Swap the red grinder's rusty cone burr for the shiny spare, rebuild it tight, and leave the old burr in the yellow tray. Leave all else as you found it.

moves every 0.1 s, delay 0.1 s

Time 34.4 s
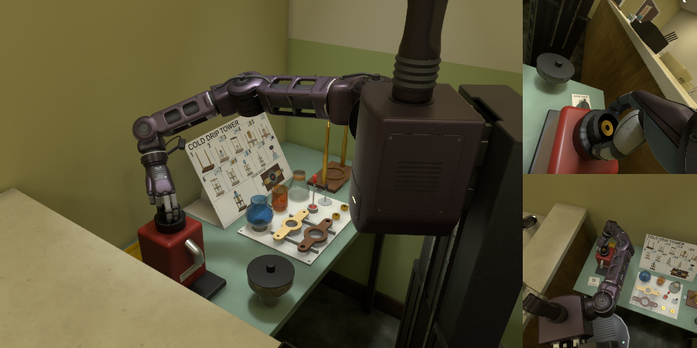C530 R446654469500600499539499408051t512507604i520570605m505571605r492536547l482535543e495586491

R501499500501498500500
hold
hold
Rt501519498i499492499m500491498
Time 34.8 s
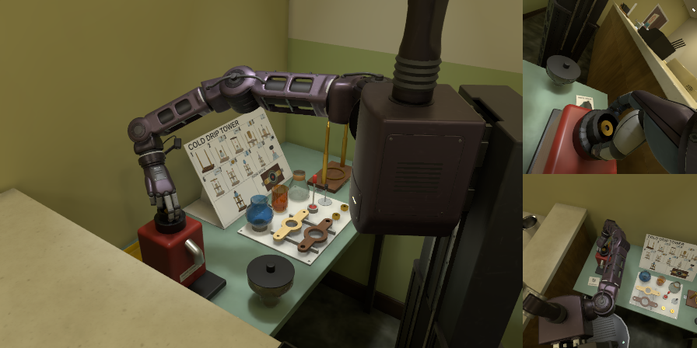C530 R446653469500600500545500411051t512507604i520570605m505571605r492536547l482535543e492583487

R501499499500501500500t500507500i500497500m500497500
Rt500499500i500501500m500501500
R501499499500504500500t500497500i500503500m500503500e505504507
R501499499501515500500t500495500i500505500m500505500e512503519
R501500500501529500500t500493500i500507500m500507500r500500501l500499503e522501532
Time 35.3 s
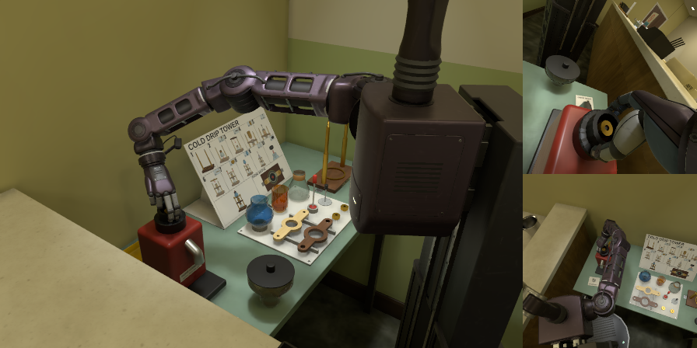C530 R446653468500600500543500410055t512505604i520572605m505573606r492536547l482535543e493583488

R502500500500543500500t500496500i500504500m500504500r500498505e532499542
R502499500500552501500t500499500r500499504l501498505e538499545
R501498499500556501500t500502500l500500503
R500498498500555501500r500500502l500500503
